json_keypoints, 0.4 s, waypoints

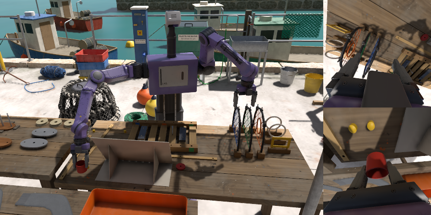R 571 -595 88, 42 -5 -91, 12 99 0, 55. L 490 351 347, 0 0 -100, 0 -100 0, 94. Base. Camera 1752 -261 1033, -88 10 -46, 12 99 -2
{"right": {"points": [520.4, -588.9, 196.4, 566.1, -632.2, 87.6, 575.2, -558.0, 87.6]}, "left": {"points": [490.2, 351.0, 467.4, 489.9, 293.9, 347.4, 490.0, 407.9, 347.3]}, "base": [0.0, 0.0, 0.000]}

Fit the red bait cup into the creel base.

{"right": {"points": [512.5, -616.0, 277.0, 571.7, -626.9, 168.3, 547.3, -566.8, 168.3]}, "left": {"points": [490.2, 350.6, 467.5, 490.0, 293.6, 347.5, 490.0, 407.6, 347.5]}, "base": [-0.1, 0.0, 0.000]}
